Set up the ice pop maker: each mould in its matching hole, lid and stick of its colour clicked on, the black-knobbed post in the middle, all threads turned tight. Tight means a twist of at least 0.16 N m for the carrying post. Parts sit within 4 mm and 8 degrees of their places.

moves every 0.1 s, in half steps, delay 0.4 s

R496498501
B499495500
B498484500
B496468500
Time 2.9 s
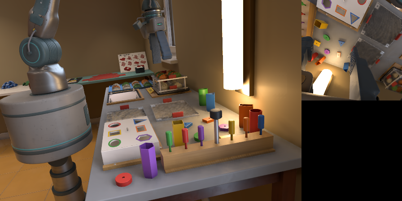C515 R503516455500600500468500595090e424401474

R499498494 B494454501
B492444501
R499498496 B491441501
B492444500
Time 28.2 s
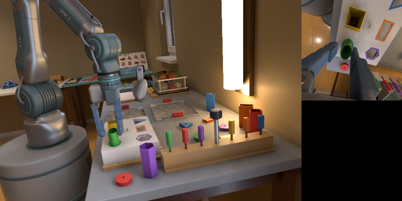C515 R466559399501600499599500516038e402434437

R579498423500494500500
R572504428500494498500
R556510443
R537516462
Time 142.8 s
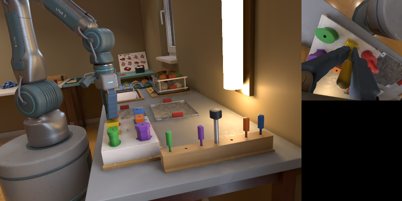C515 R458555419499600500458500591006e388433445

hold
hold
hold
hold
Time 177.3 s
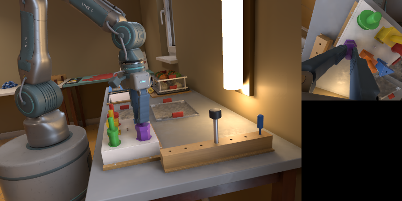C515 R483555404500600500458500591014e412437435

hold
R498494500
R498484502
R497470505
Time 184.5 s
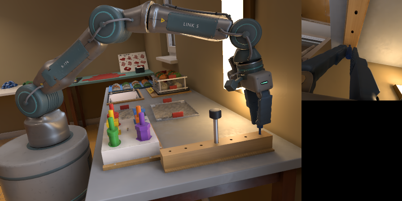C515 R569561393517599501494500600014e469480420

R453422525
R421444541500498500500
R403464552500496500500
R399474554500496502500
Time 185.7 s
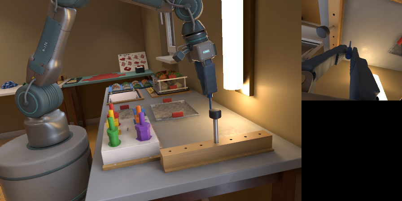C515 R536539411518598501490501600014e437447433

R401482554500496502500
R401482554
R399482554500496500500
R401484554
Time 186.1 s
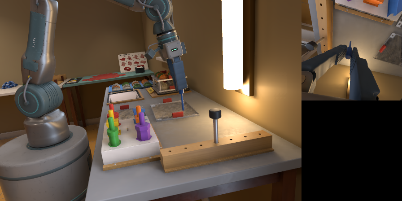C515 R516536422518598501488501599014e418438439

R407490551502496502500
R418498545
R442508531
R465514520
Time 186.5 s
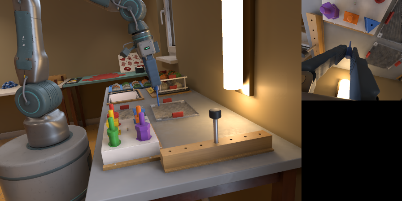C515 R496533433518598501486501599014e398433444

R485512508
hold
hold
R498496498
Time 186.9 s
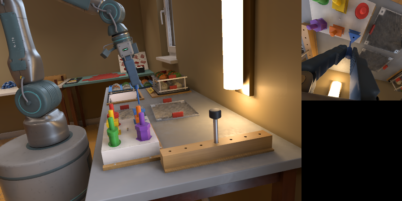C515 R479533442518598502484501599014e381433446

hold
hold
hold
R500498498
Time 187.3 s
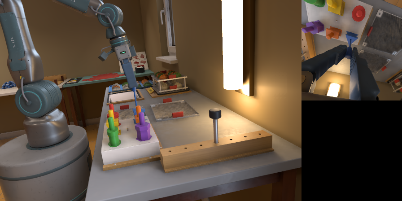C515 R478535443517599503484500599014e380433446

hold
hold
hold
R498506500
R498514502500498502500
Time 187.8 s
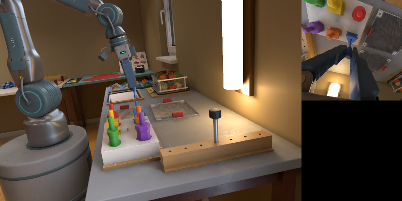C515 R478535442517599503484500599014e380433446

R500518502
R500516500500500502500
R498512500
R496510501
hold
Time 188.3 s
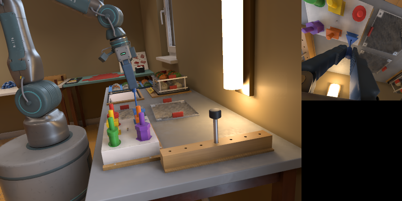C515 R478536442517599503484500599014e382433446

hold
R498498500
hold
R498500500
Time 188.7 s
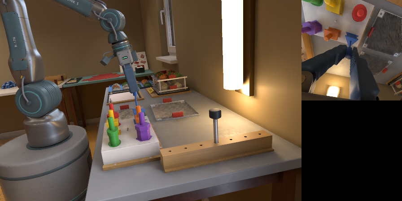C515 R478539443516599503484500599014e384433446

R498510498
R498524498
R498542500
R498552500
R498548500
R498534500
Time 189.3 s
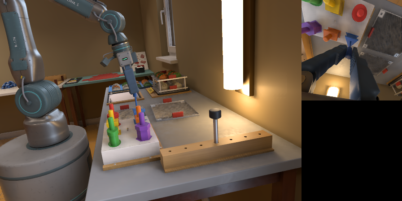C515 R478541443516599503484500599014e384433446

R498526500
R498522500
R498522500
R500528500
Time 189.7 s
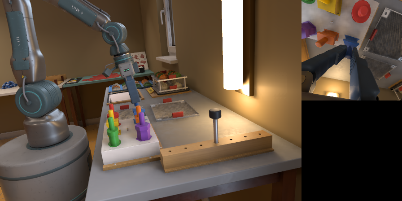C515 R478550443515599503484500599014e390433446

hold
R498524500
hold
hold
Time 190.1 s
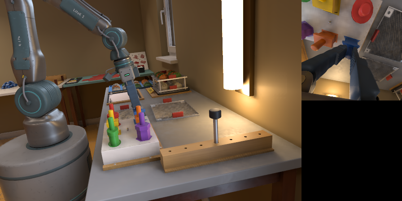C515 R478553443516599503484500599015e393433445

hold
R498512500
R498506500502500502507
R498502500
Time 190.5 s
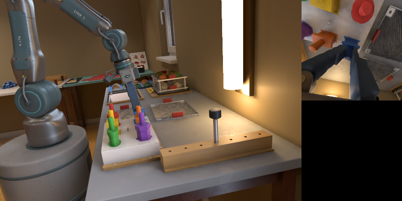C515 R478555443517599502484500599014e393433445

R496498501500500502511
hold
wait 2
R498494500
R498486502
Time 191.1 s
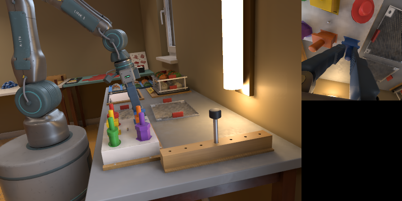C515 R478555443516599503484500599025e393433445

R499472504
R497454505
R498446500500500502500
R499458492500500510500
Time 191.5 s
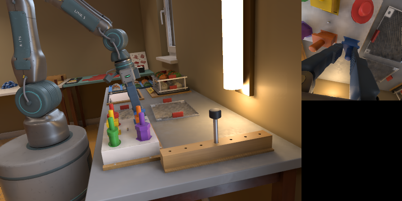C515 R478554443516599503484500599025e393433445

R499480482497500519500
R501498478495500521500
R499508480495500519500
R496514488498500512500
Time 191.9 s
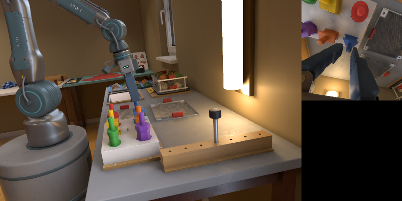C515 R478545443515599503484499599025e388433446

R495518497
R496522501
R496528501
R496530501
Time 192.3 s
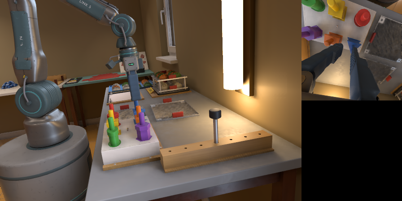C515 R478546439501600500484500599025e395433445

hold
hold
R496520501
R496510499
